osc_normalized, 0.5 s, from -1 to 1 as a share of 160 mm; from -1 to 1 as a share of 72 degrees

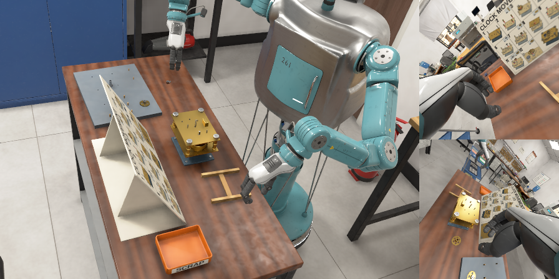R 447 -268 1083, 1 0 -100, 73 68 1, 25, tips 15 27 125, 23 67 125, 6 67 125. L 608 267 1038, 0 0 -100, -97 26 0, 35, tips 15 -22 124, 21 -72 126, 4 -72 126. Base. Camera 1267 646 1892, -55 -48 -68, -73 67 12

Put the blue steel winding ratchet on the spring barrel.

[0.012, -0.129, 0.052, 0.000, 0.000, 0.067, 0.48, 0.000, 0.000, 0.000, 0.000, 0.000, 0.000, 0.000, 0.000, 0.000, 0.180, 0.520, 0.021, -0.001, 0.001, 0.396, 0.27, 0.000, 0.000, 0.000, 0.000, 0.000, 0.000, 0.000, 0.000, 0.000, 0.000, 0.000, 0.000]
